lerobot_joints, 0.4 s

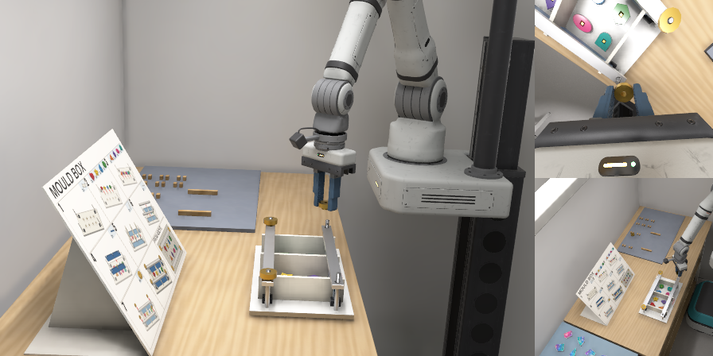R joints -55 28 119 -1 33 -168, 318 372 117, 0 -1 -100, 69 -72 1, 29. Torso joints 586. Base. Camera 431 1720 537, 1 -96 -27, -100 -2 4
{"j1.pos": -55.4, "j2.pos": 28.1, "j3.pos": 119.1, "j4.pos": -0.7, "j5.pos": 33.2, "j6.pos": -168.0, "grip.pos": 26, "t1.pos": 586.1, "forward.pos": 0.0, "left.pos": 0.0, "turn_left.pos": 0.0}

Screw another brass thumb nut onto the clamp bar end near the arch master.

{"j1.pos": -56.6, "j2.pos": 30.0, "j3.pos": 118.6, "j4.pos": -0.2, "j5.pos": 31.6, "j6.pos": -167.6, "grip.pos": 0, "t1.pos": 586.2, "forward.pos": 0.2, "left.pos": 0.0, "turn_left.pos": 0.0}
